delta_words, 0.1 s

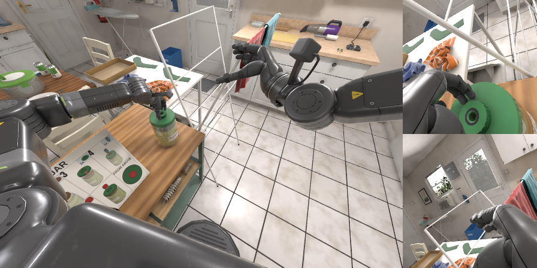R 73 173 383, -82 27 51, 42 -33 85, 96, tips 15 -12 123, 21 106 124, 4 106 125, -13 107 122, -28 104 102. L -200 488 541, 0 100 -1, -5 -1 -100, 56, tips 15 -11 124, 24 -82 125, 6 -82 125, -10 -40 65, -21 -39 59. Base. Camera 703, 0 77 64, 100 0 0

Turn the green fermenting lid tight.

R right 0 tipaway 0 L down 1 away 1 ccw 26 close 1t500500500i500500500m500499500r500500501l500501500 B500500500
